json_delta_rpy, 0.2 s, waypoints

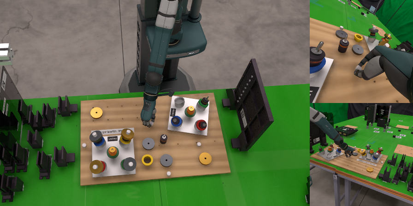R 526 -202 36, 14 15 -98, 75 -67 1, 5, tips 16 31 124, 16 59 125, 6 43 69. Base. Camera 1157 -405 1448, -46 15 -88, 22 97 6

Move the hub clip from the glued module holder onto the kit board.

{"arm": {"position": {"x": -1.5, "y": 2.4, "z": 0.0}, "rotation": {"roll": 8.3, "pitch": -7.4, "yaw": -13.1}, "grip": 0.00, "thumb": {"thumb_x": 0.0, "thumb_y": 4.8, "thumb_z": -1.2}, "index": {"index_x": 1.2, "index_y": -4.4, "index_z": -1.8}, "middle": {"middle_x": -0.1, "middle_y": -0.1, "middle_z": -0.2}}, "base": {"forward": 0.3, "left": 0.0, "turn_left": 0.0}}
